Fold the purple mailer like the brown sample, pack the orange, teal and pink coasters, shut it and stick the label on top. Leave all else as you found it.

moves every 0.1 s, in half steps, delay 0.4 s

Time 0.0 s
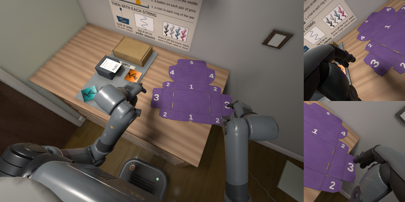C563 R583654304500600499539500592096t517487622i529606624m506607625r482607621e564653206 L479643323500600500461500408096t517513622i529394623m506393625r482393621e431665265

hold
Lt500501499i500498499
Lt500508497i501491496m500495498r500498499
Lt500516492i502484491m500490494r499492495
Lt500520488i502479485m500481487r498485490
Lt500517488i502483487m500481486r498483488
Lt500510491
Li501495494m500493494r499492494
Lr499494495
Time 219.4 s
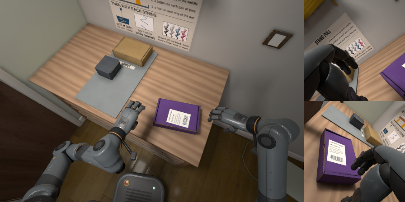C563 R570656297490599509428486568060t516509624i527585625m506585625r484585621e587655201 L481650308521585549466553423060t517492624i527415625m506415625r484415621e392679271

done
